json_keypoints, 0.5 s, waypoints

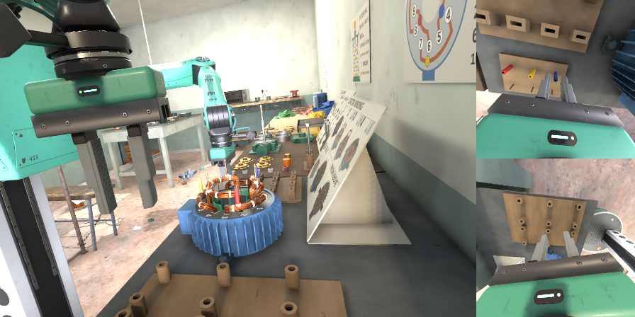R 568 -342 1033, 1 0 -100, -96 -26 -1, 32. L 501 212 850, 0 -1 -100, -1 -100 1, 21. Base. Camera 749 -571 1122, -25 94 -23, 97 22 -13
{"right": {"points": [567.1, -341.9, 1152.9, 593.5, -334.9, 1033.1, 542.9, -348.7, 1032.7]}, "left": {"points": [500.3, 213.4, 970.2, 500.3, 191.6, 850.4, 500.8, 232.8, 850.0]}, "base": [0.0, 0.0, 0.000]}

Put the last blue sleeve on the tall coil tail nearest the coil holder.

{"right": {"points": [567.3, -342.1, 1152.8, 593.7, -335.1, 1033.0, 543.1, -349.0, 1032.6]}, "left": {"points": [500.8, 213.3, 969.0, 501.0, 202.0, 849.1, 501.2, 222.2, 848.9]}}
